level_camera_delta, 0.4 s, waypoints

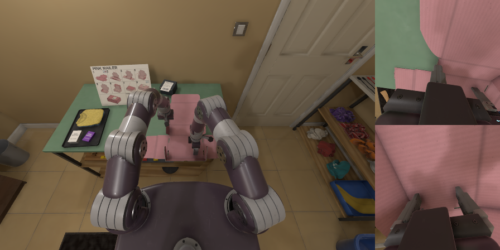R 51 858 419, 0 100 0, -1 0 100, 89. L -134 778 565, 0 99 13, 100 0 0, 0. Base. Head 0 54. Camera 1612, 0 82 57, 100 0 0

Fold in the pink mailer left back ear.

R501510500501500500499 L500489452494500500500 B500500500
